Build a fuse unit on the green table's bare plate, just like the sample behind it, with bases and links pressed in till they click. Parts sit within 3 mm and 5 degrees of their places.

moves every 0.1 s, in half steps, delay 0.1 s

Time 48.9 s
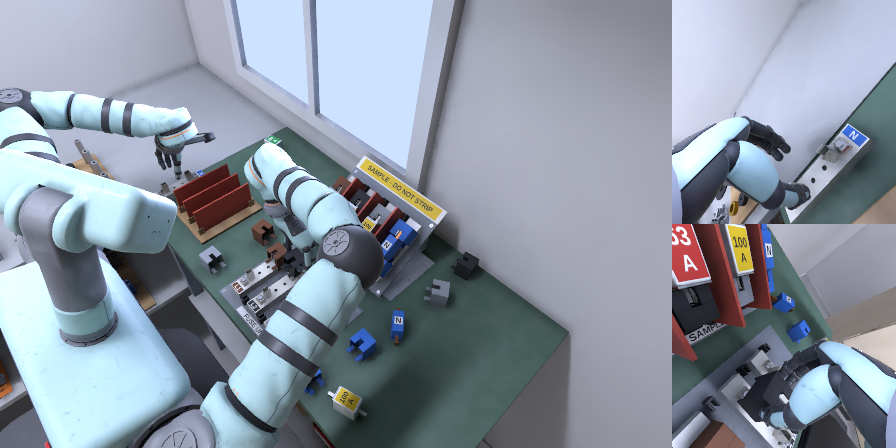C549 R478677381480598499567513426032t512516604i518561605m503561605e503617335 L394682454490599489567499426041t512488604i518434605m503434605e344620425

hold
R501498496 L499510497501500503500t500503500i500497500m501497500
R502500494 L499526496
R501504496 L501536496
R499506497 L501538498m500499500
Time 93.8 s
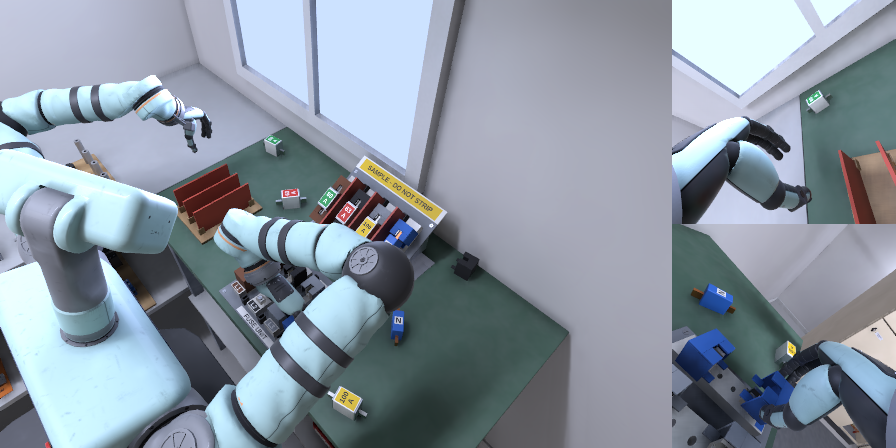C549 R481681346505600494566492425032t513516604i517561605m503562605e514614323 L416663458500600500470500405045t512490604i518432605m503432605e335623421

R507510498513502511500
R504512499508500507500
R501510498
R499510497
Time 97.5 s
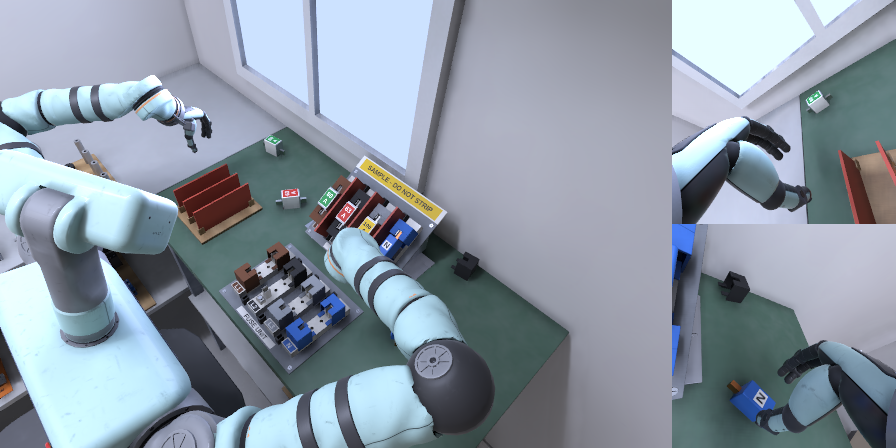C549 R529683352500600500599500485044t513511605i518568605m504568606e527610290 L416663458500600500470500405045t512490604i518432605m503432605e335623420

R499534497500498500500t500508499i500495499m500497499
R501534496t499500500i500499500
R501524496t500505500i500496500m500497500
R499512497503500499500t500499500i500500501m500499500
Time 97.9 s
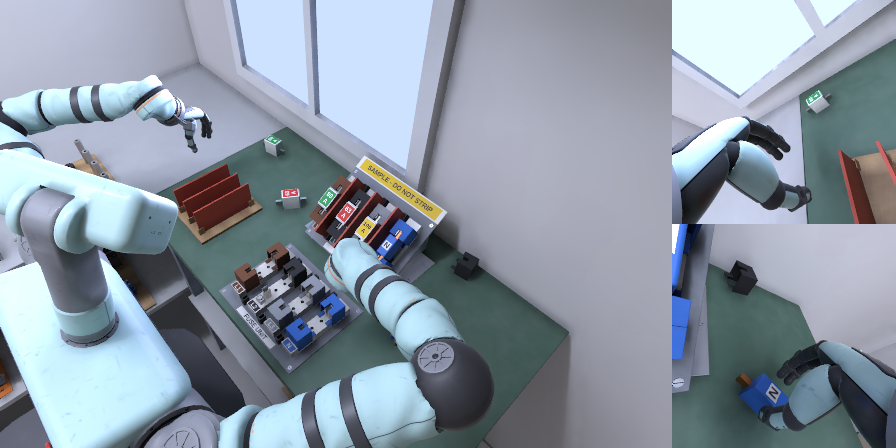C549 R530691352500600500599500486037t513515604i518564605m504564605e529614292 L416663458500600500470500405045t512490604i518432605m503432605e335623420

R499504497
R499500497i500501500
hold
hold
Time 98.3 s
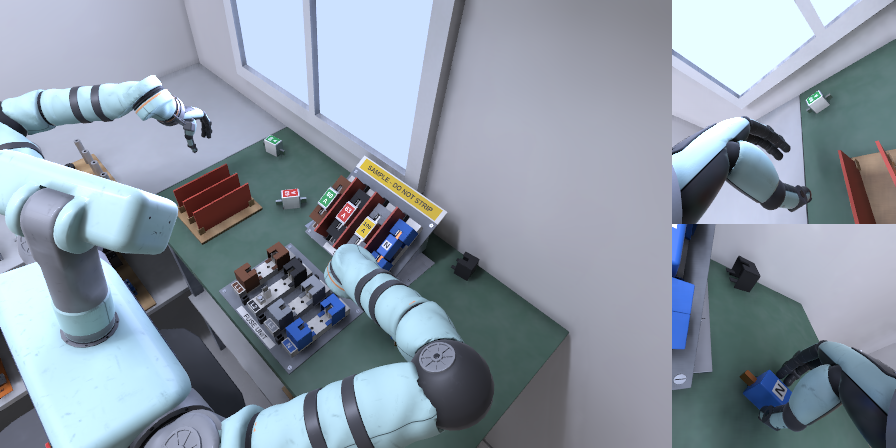C549 R530692352500600501599500486037t513514604i518564605m504564605e529615292 L416663458500600500470500405045t512490604i518432605m503432605e335623420

Rt500503500i500496500m500498500
R499500497t500505500i500495500m500495500
Ri500495500
R501500498t500504500i500494500m500495500
R501500498t500504500i500495500m500495500
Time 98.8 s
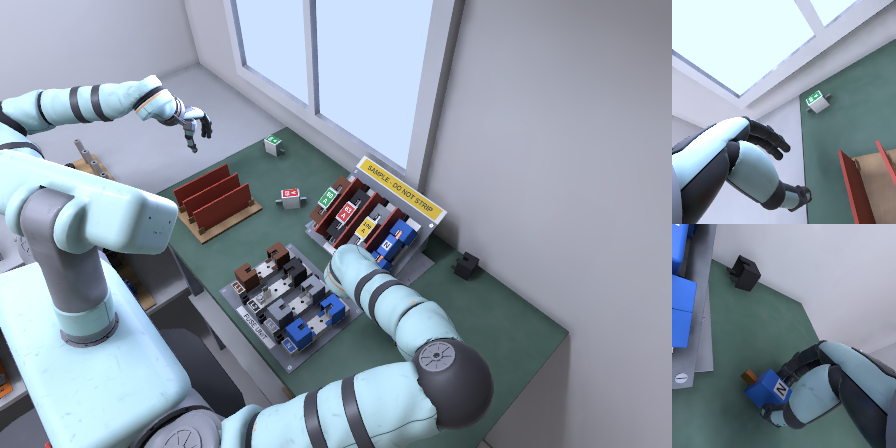C549 R530692353500600501599500486027t513519604i518558605m504559605e529615293 L416663458500600500470500405045t512490604i518432605m503432605e335623420

R499500496i500494500
R499500496t500504500i500494500m500495500
R499500497t500504500i500499500m500495500
Rt500499500m500495500
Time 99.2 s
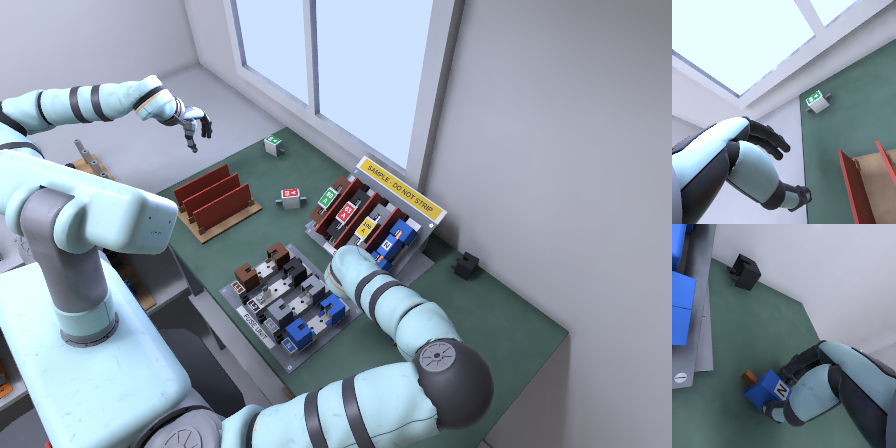C549 R530693352500600501599500486019t513521605i518553606m504554605e529615293 L416663458500600500470500405045t512490604i518432605m503432605e335623420

R501496498t500504499i500495499m500499500
R501494498t501515496i500487496m500497498
R499490497t502525491i499483493m500494496
R499482497t503527490i499483493m500492496
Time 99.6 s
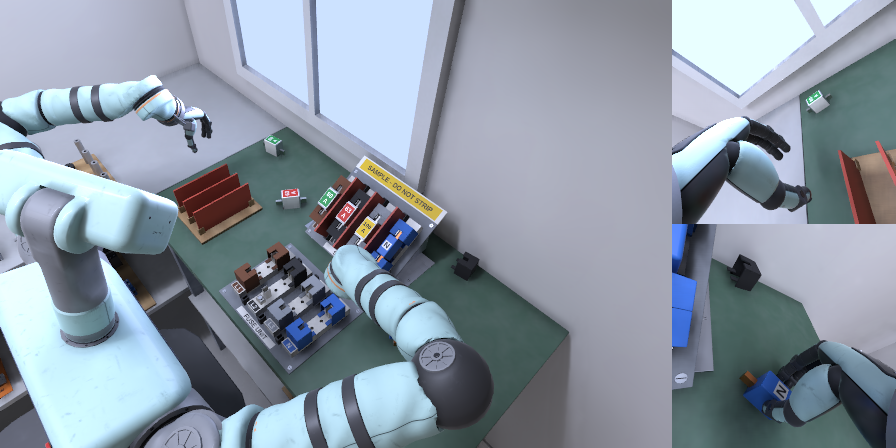C549 R530692352500600501599500486017t512522604i518551605m504553605e529615293 L416663458500600500470500405045t512490604i518432605m503432605e335623420

R499472497t503527490i499482493
R491454495497502501500m500492497
R481438489496508501500
R459432485491520501500
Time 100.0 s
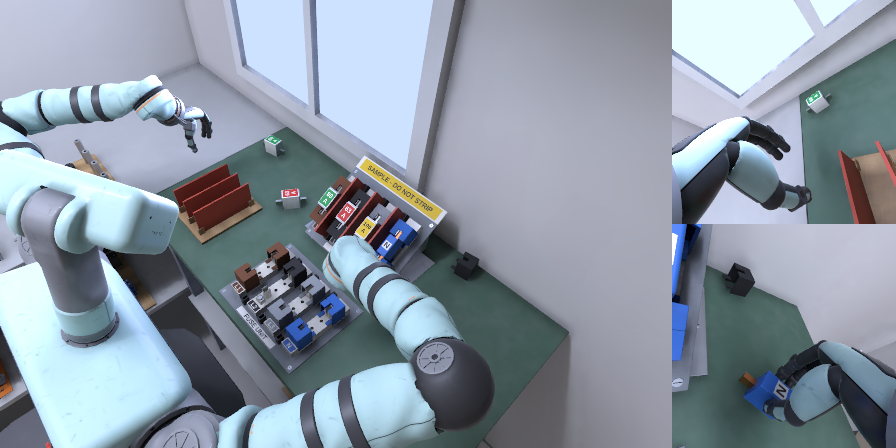C549 R528683351500600499599500483016t512523604i520551605m504553605e527609291 L416663458500600500470500405045t512490604i518432605m503432605e335623420

R438434484484532503500
R421446489481540506500
R411458494482546509500t505527489
R408474501481548510500
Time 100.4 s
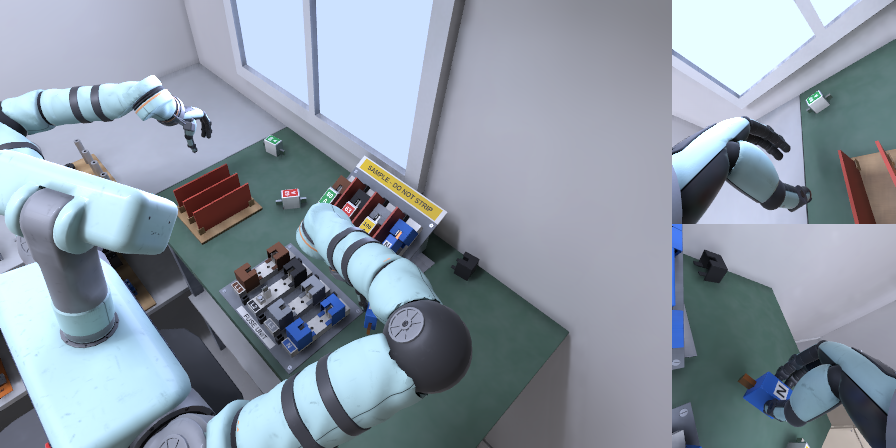C549 R511672349494599488590500456016t512523604i520551605m504553605e519601301 L416663458500600500470500405045t512490604i518432605m503432605e335623420

R410486508481546512500
R421498514483542513500
R435508517486538514500e490536558
R455520514489528513500e502544543
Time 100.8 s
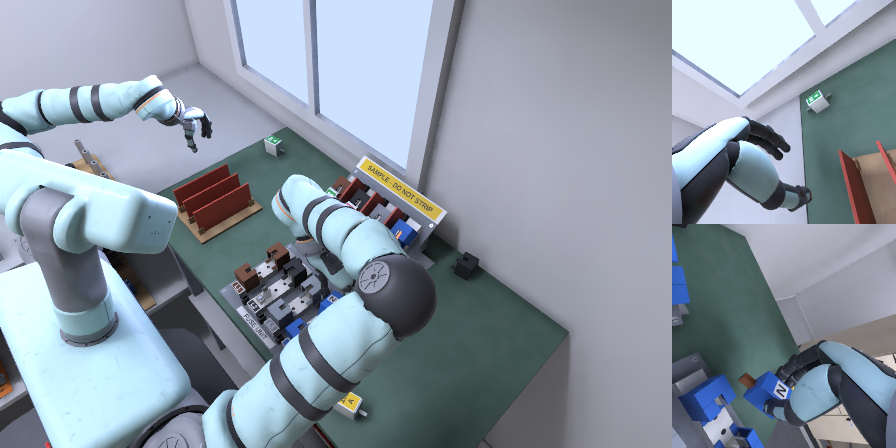C549 R494671352480596479572500430016t512523604i520551606m504553605e515604315 L416663459500600500470500405045t512490604i518432605m503432605e335623421

R474524508492518510500
R489516502496510505500
R496504499t506526490i497482492m500491496
hold
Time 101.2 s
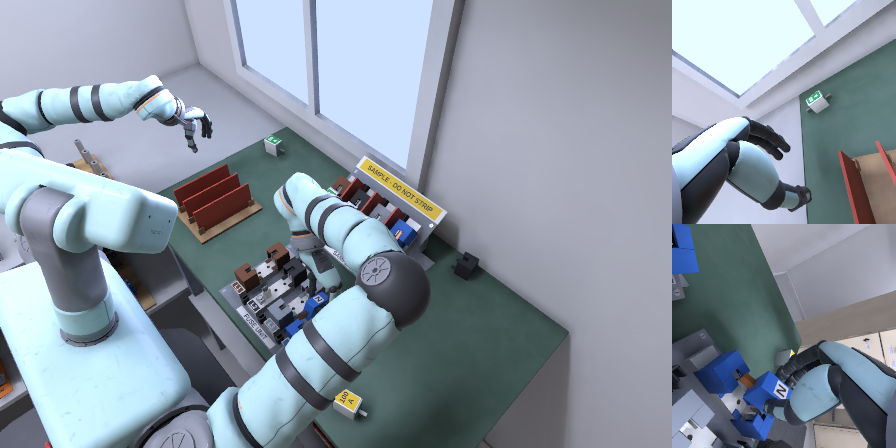C549 R490675353474594478565500424016t513523604i520551606m504553605e515610318 L416663458500600500470500405045t512490604i518432605m503432605e335623420

hold
R499496496499504496500
R502496494498510493500
R502498494
